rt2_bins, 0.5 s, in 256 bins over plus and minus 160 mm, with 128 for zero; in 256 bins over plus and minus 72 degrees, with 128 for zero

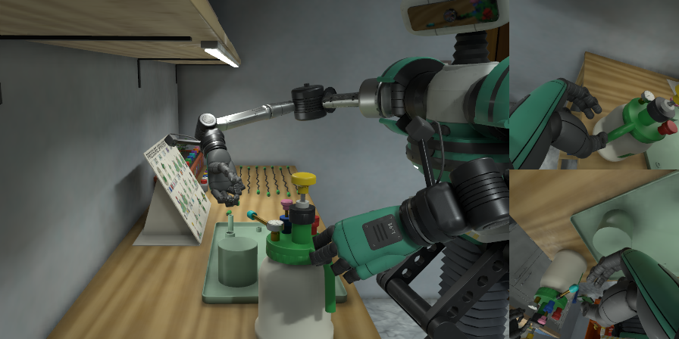R 495 -143 225, -30 95 -5, 1 -5 -100, 28, tips 15 25 125, 23 68 125, 6 68 126, -10 40 66, -21 39 59. L 392 266 231, -3 -82 -58, -98 -8 17, 28, tips 15 -25 124, 23 -68 125, 6 -68 125, -10 -40 66, -21 -39 59. Base. Camera 622 859 474, -17 -96 -20, -98 17 1

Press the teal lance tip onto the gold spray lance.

1 128 128 128 128 128 128 183 128 128 128 128 128 128 128 128 128 128 128 128 128 128 128 128 128 128 128 128 128 179 128 128 128 128 128 128 128 128 128 128 128 128 128 128 128 128 128 128
